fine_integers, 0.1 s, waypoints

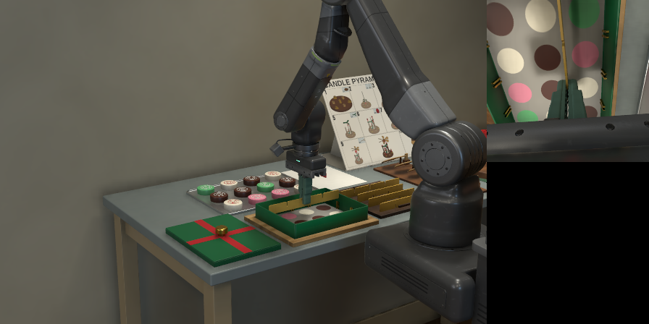R 487 90 56, 0 0 -100, 99 12 0, 2. Base. Camera -1036 982 685, 87 -41 -29, -43 -90 -1
48680,8954,5567,20767,23544,11,181,0,0,0

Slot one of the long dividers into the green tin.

48735,8917,5302,20762,23550,11,0,-61,-33,0
